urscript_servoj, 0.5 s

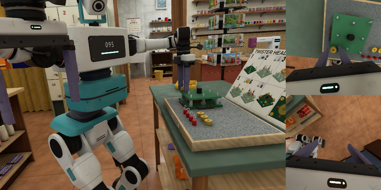R joints -2 109 22 117 -64 98 -147, 330 -386 218, 0 0 -100, 0 -100 0, 128. L joints 89 69 -80 127 -85 98 113, 353 281 101, 0 0 -100, 81 -58 0, 42. Torso joints 272. Base. Camera 707 -564 333, -56 78 -28, 82 57 -6
servoj([-0.0362, 1.9056, 0.3922, 2.0372, -1.1094, 1.7160, -2.5669]) # right
rq_move(0) # right
servoj([1.5538, 1.1997, -1.3912, 2.2132, -1.4781, 1.7084, 1.9712]) # left
rq_move(172) # left
set_torso([0.272])
set_base([0.000, 0.000, 0.0000])

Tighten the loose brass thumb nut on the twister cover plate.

servoj([1.5517, 1.2024, -1.3880, 2.2135, -1.4757, 1.7079, 1.9944]) # left
rq_move(254) # left
set_base([0.000, 0.000, -0.0004])
